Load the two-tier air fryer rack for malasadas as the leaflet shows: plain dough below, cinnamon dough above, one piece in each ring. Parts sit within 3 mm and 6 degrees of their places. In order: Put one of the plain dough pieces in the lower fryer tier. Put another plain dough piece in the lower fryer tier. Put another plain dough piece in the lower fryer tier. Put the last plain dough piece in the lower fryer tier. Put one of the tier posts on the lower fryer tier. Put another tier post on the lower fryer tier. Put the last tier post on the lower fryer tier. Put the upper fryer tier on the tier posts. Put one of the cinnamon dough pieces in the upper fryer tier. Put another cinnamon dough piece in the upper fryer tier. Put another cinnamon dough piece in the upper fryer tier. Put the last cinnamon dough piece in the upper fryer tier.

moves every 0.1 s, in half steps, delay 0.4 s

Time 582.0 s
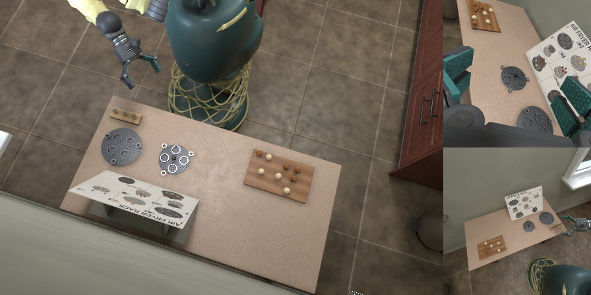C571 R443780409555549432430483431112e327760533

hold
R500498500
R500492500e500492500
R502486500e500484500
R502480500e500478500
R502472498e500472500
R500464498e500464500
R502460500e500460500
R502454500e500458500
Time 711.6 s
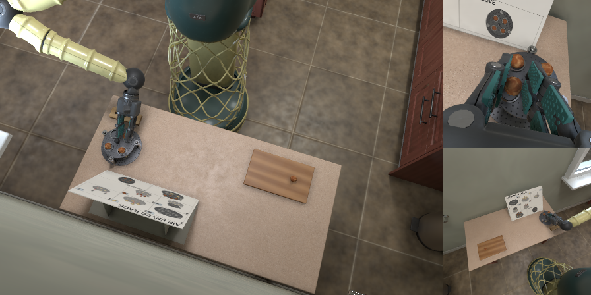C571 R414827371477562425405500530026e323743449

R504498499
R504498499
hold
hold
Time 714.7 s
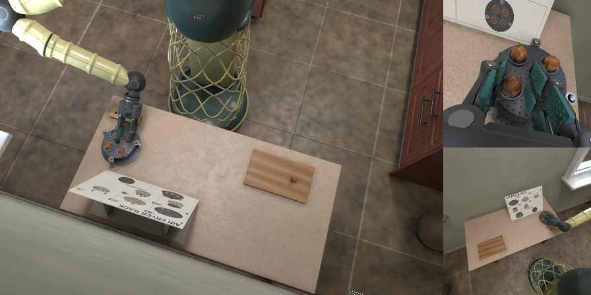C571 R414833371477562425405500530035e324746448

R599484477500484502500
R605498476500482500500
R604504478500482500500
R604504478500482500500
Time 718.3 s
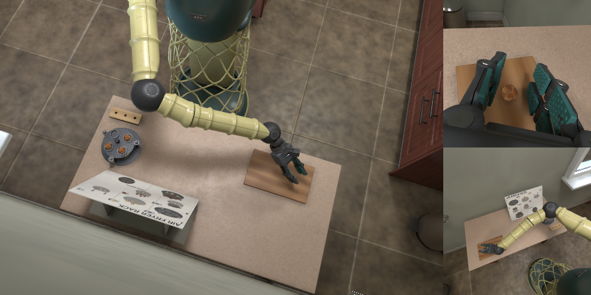C571 R593836333557559443429500430042e450755379

R500510500
R500524500
R500532500e503518505
R500532500
R500524500
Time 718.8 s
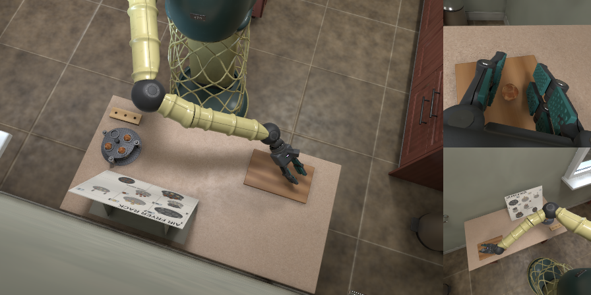C571 R593837333557559443429500429042e451756379

hold
hold
R498498500500500500484
hold
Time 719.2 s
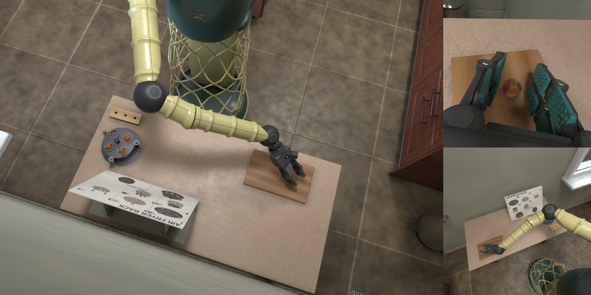C571 R593843333557559443429500429042e452760380

R500500500
hold
hold
hold
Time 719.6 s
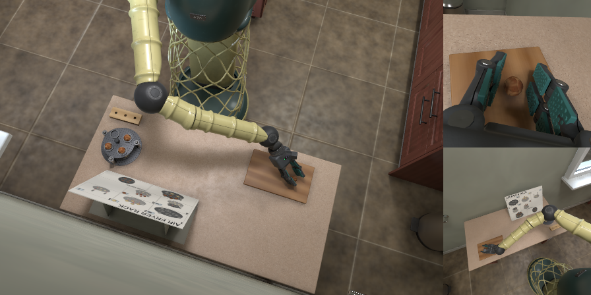C571 R593845333557559443429500429042e452761380

hold
hold
hold
hold
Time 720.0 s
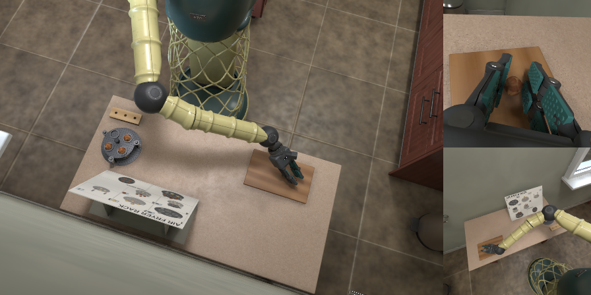C571 R593845333557559443429500429026e452761380

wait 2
R500486500
R500474500
R500470500
R500474500
R500484500
hold
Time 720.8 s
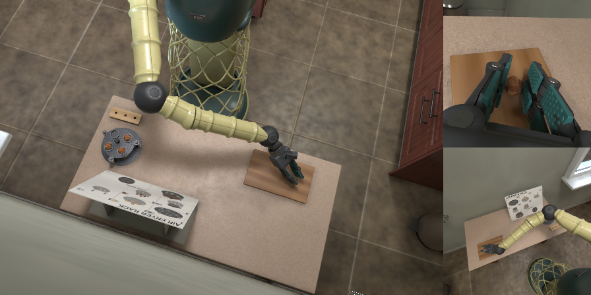C571 R593843333557559443429500429026e452761380

hold
hold
R491480502
R476464505
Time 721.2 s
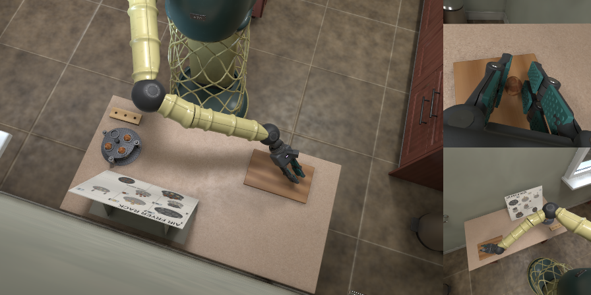C571 R593838333557559443429500429026e451757379

R445462511500504500500
R413472517500508500500
R396480522500508500500
R391488523502508500500
R391492523502510500500e403486507
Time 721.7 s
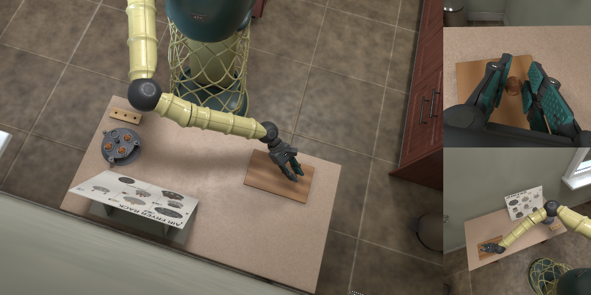C571 R589833334557559443429500429026e448754378

R394492521500510500500
R394494521500510502500
R389496522502510502500
R389496522502508500500
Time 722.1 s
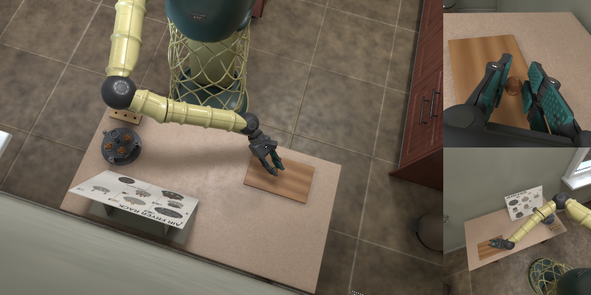C571 R567829339553559439425500434026e428751378

R391496523500508500500
R391496525500510500500
R391496523502510500500
R389496522502510502500
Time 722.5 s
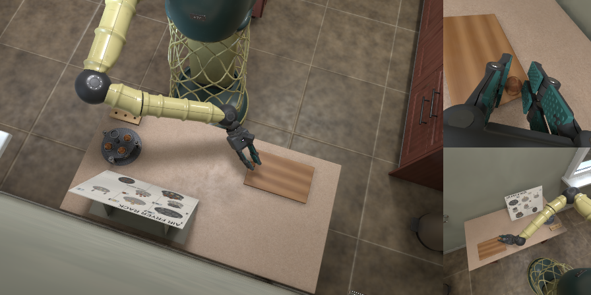C571 R543827344548560436420500440026e407748382

R391494523500510502500
R391494523500510500500
R391496523502510500500
R389496522502510500500
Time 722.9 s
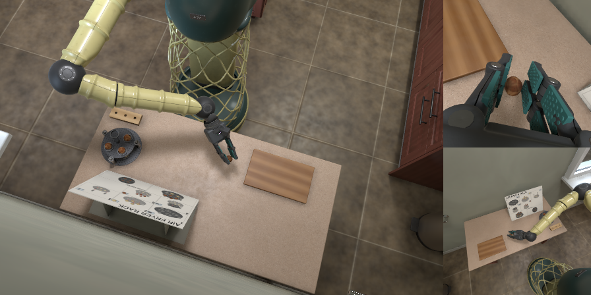C571 R519826349544560433416500445026e385747389

R389494522500510500500
R391496523500510502500
R391496523502510502500
R391494523502510500500
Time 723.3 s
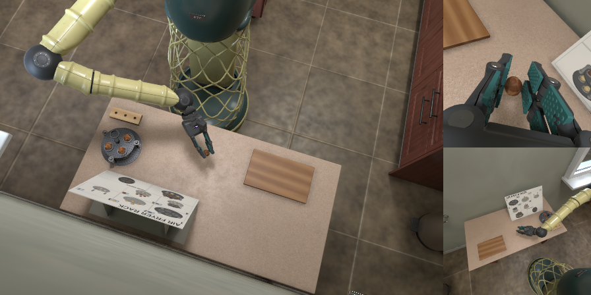C571 R496825354539560430413500451026e365745401

R391494523500510500500
R391494523500510500500
R391494523502510502500
R393494523502508502500
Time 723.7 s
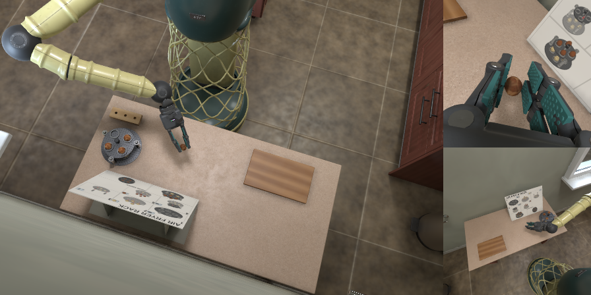C571 R472823360534561428409500458026e346742417

R394494521500510500500
R391494523500510500500
R391494525502510500500
R393496523502510500500
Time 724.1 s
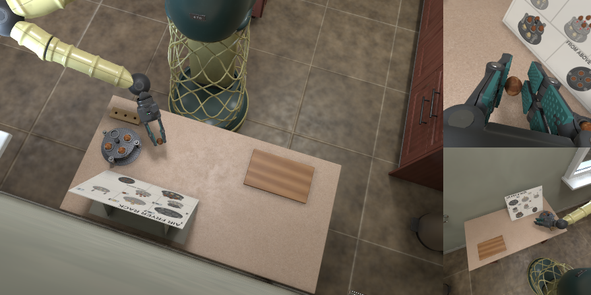C571 R448822365528561426407500464026e329738438

R396500522500508500500
R398508522500508502500
R406516522502510502500
R436524514
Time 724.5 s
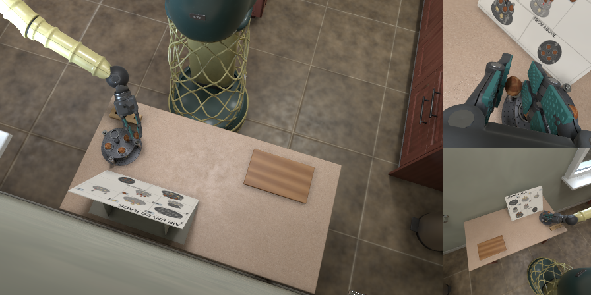C571 R424821370523561424404500471026e317735463

R464530507500504500500
R485520501
hold
hold
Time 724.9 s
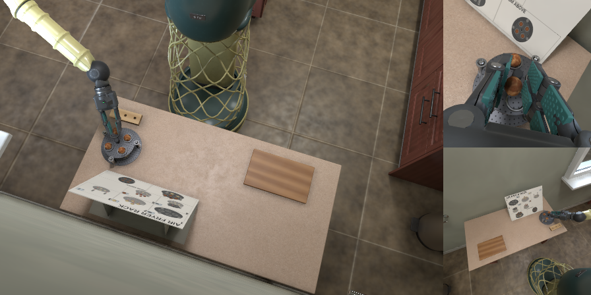C571 R402823375518562423403500477026e311734487

hold
R502500500
R502502500
R502512500
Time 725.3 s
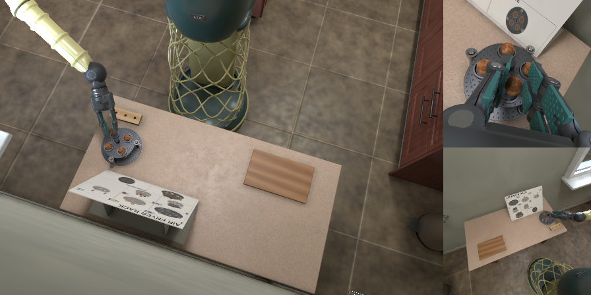C571 R399827375517561423402500478026e310736491

R502524500
R502528500
R502526500
hold
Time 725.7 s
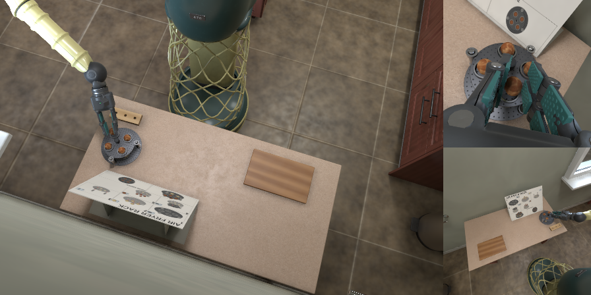C571 R399827375517561423402500478026e310736491

R502504500
hold
hold
R502500500500500500509
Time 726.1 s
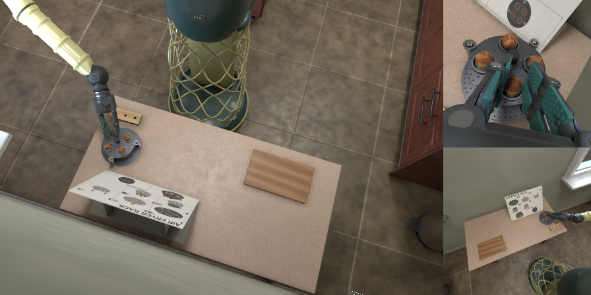C571 R399833375517561423402500479026e311738488

hold
hold
hold
hold
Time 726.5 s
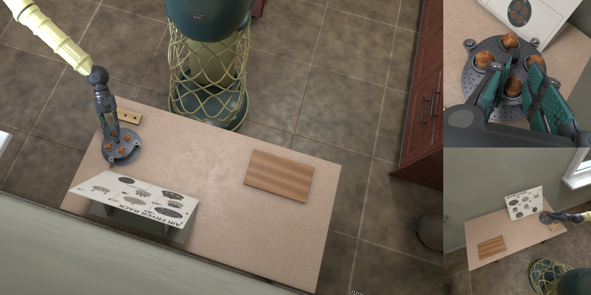C571 R400833375517561423402500479026e311738487

hold
R500476500
R500452500500500500540
R493428505500500500540
R481416513500502500540
R459426532500502500529
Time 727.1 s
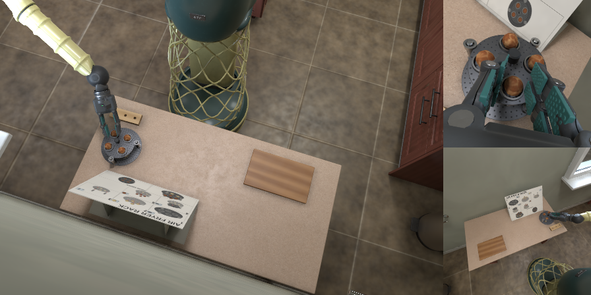C571 R400833375517561423402500479035e311738487

R437444548
R427460557
R430472555
R445480540
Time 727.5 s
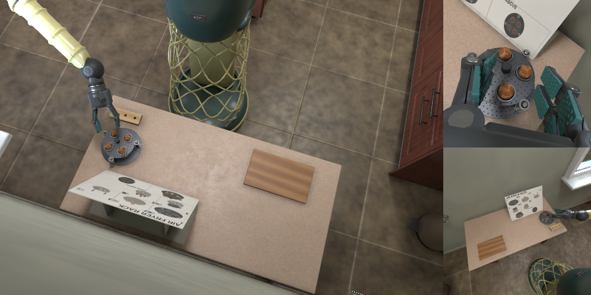C571 R397819377517561423402500479075e309733497

R464486525
R481494513
hold
hold
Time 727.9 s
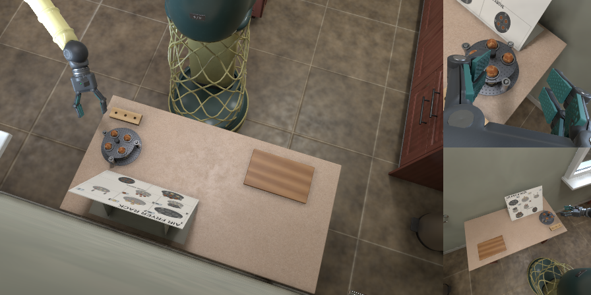C571 R383810389517562423402500479080e311740530

hold
hold
hold
hold
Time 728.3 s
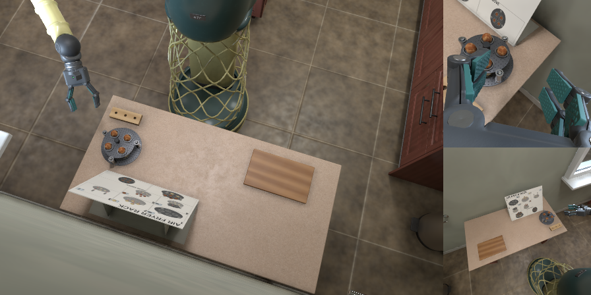C571 R378808392517562423402500479080e314742539

hold
hold
hold
hold
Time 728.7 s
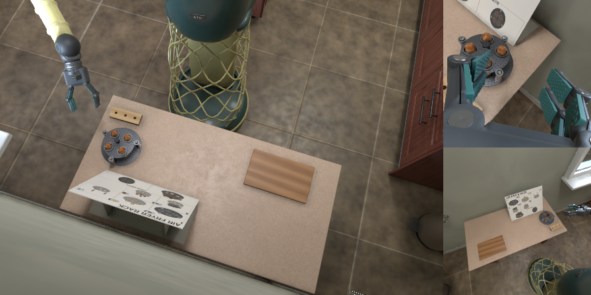C571 R378808392517562423402500479080e314742539

hold
hold
hold
hold
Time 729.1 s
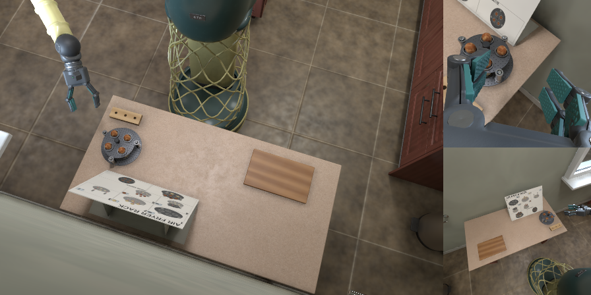C571 R378808392517562423402500479080e314742539

done
